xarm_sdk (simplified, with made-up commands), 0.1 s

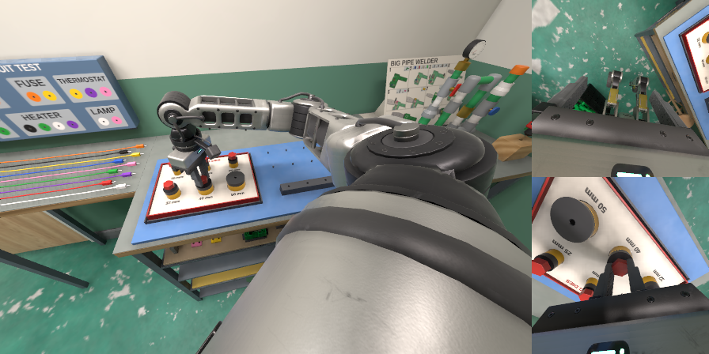R 454 -242 837, 0 0 -100, -30 95 0, 24. L 361 136 1057, 0 0 -100, 0 -100 0, 110. Base. Head -53 46. Camera 88 -65 1215, 42 -56 -72, -80 -60 0
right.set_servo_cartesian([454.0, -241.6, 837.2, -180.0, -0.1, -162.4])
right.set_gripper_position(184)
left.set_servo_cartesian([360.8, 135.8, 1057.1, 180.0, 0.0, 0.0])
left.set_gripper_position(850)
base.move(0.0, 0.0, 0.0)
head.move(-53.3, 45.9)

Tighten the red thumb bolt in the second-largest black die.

right.set_servo_cartesian([453.0, -242.0, 837.3, -180.0, -0.1, -187.6])
right.set_gripper_position(0)
left.set_servo_cartesian([360.5, 135.7, 1057.3, 180.0, 0.0, 0.0])
base.move(-0.1, 0.0, 0.0)
head.move(-53.2, 45.8)
